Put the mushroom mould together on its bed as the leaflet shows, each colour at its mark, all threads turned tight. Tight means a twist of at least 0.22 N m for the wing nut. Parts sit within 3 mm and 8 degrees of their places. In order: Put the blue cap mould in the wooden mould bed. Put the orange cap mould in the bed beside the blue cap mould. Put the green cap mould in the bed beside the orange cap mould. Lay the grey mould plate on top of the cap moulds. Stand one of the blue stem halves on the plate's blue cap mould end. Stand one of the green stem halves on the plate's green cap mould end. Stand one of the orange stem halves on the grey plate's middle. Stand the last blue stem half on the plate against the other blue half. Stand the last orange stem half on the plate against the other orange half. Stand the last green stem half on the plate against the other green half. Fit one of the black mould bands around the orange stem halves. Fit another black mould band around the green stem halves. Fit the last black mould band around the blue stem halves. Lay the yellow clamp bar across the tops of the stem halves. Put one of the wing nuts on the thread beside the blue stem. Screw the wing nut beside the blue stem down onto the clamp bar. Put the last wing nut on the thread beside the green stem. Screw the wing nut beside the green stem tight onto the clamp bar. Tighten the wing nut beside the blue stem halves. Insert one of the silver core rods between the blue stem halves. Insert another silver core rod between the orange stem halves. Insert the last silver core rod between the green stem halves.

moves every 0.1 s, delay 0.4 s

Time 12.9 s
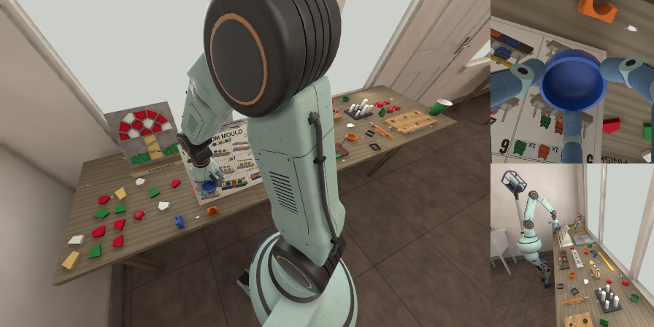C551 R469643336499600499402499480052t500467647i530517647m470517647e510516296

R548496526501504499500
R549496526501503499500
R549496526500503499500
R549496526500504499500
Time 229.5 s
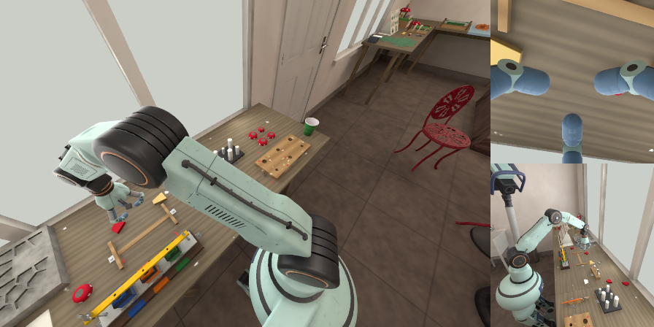C551 R391653315500600499418499443040t500472633i524514633m475514632e465548295

R499509540501465500500
R500513539501465500500
R500516538501467500500
R499516533500470500500
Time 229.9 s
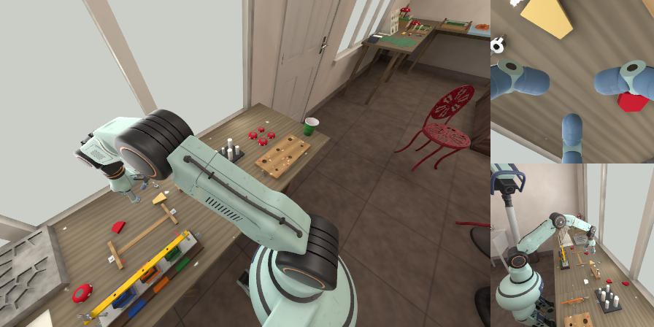C551 R391656333500600499458499409040t500472633i524514633m475514632e464555303

R499514526500476500500
R500510518501484500500
R500505509501492501500
hold
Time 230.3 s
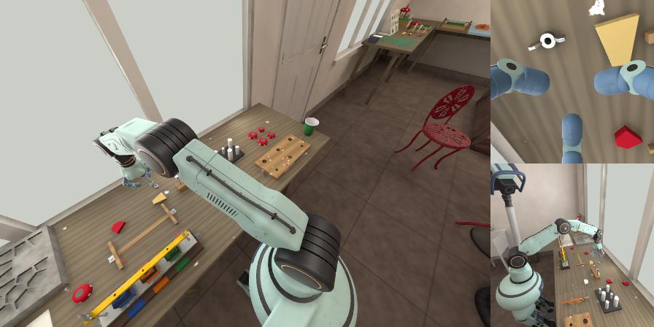C551 R390662349501600500507500400040t500472633i524514633m475514632e462565312

hold
hold
R500509500
R500519500
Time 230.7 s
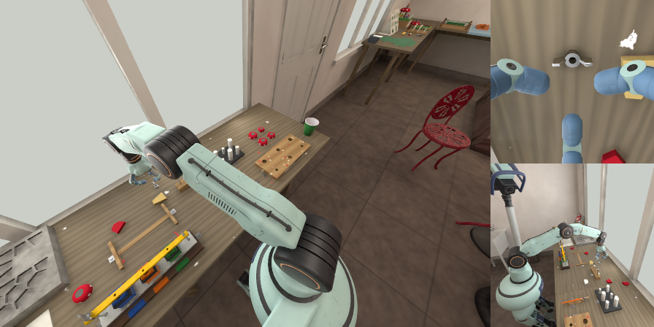C551 R390665356500600500527500404040t500472633i524514633m475514632e461574316

R499523501
R499523501500501500500
R500521500
R500520500
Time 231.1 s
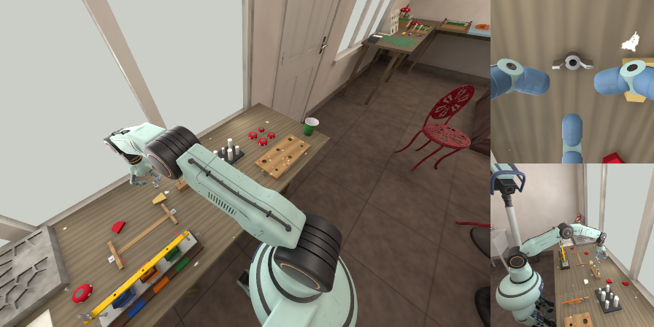C551 R390668356500600500527500404040t500472633i524514633m475514632e461574316

R500518500
R500516500
R500510500
hold
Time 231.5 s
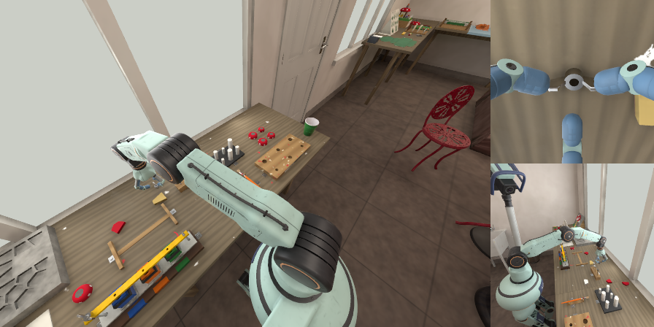C551 R390677356500600500527500404040t500472633i524514633m475514632e460580317

hold
Rt500507500i496497500m504498500
hold
Ri495497500m504498500
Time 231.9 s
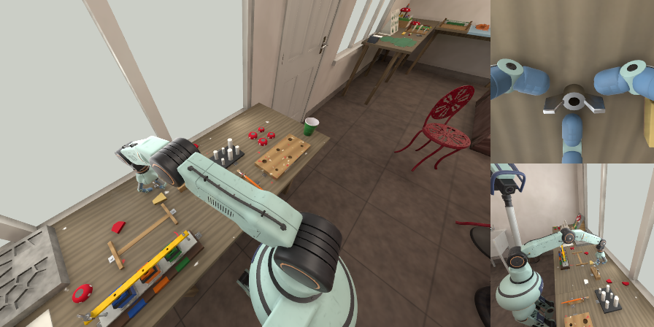C551 R390683356500600500527500404040t500472633i524514633m475514632e459585317

Rt500503500i495498500m504498500
Rt500502500i495498500m504498500
Rt500502500i495498500m504497500
Rt500503500i495497500m504497500
Rt500504500i495497500m504497500
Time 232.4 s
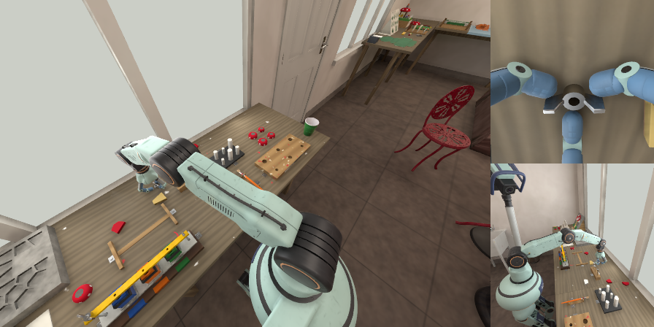C551 R390683356500600500527500404030t500479633i520511633m479512632e459585317

R500501500t500504500i495497500m504498500
Rt500504500i499500500m500501500
Rt500504500m500501500
Rt500500499i498499499m502499499
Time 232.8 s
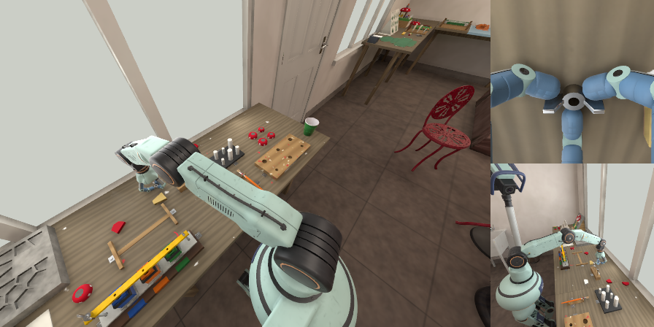C551 R390683356500600500527500404021t500481633i515509633m483510632e459585317

Rt500501498i494497497m506496497
Rt500503497i492495495m509495495
Ri492495495
Ri493496495
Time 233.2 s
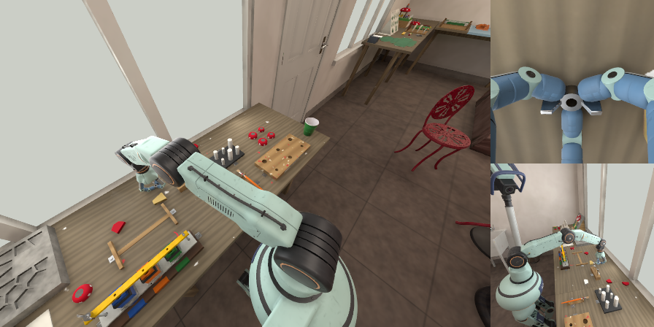C551 R390683356500600500527500404015t500485633i512507633m484509633e459585317

Rt500504497
R500501500
Ri493497496
hold
